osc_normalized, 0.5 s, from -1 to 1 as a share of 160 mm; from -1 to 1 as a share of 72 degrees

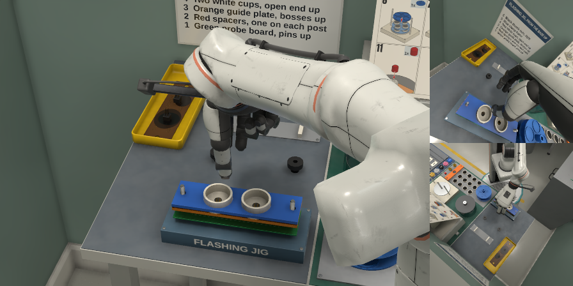R 559 -202 127, 1 1 -100, 57 -82 0, 51, tips 21 30 177, 34 102 178, 9 103 178, -14 57 94, -30 55 84. Base. Camera -105 412 892, 58 -51 -63, -68 -74 -3

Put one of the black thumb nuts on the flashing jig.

[0.540, -0.349, -0.264, -0.002, 0.002, -0.006, 0.48, 0.000, -0.008, 0.004, 0.004, -0.012, 0.005, 0.000, -0.013, 0.005, 0.000, -0.002, 0.003, 0.004, -0.007, 0.006, 0.000, 0.000, 0.000]
